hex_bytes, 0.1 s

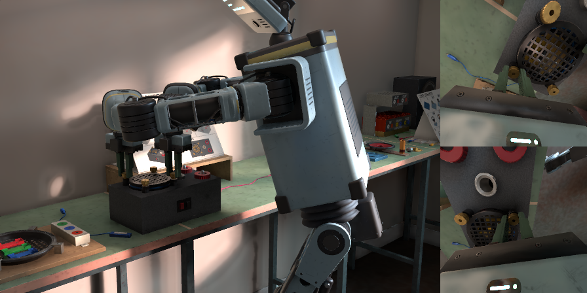R -144 423 1545, 1 100 -1, 83 -1 -56, 22. L -294 425 1550, 0 100 0, 84 0 -54, 22. Base. Camera 576, 0 22 98, 100 0 0

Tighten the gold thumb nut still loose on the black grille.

8008008007F97FA65CB618008007FA80080065CAA8800800800
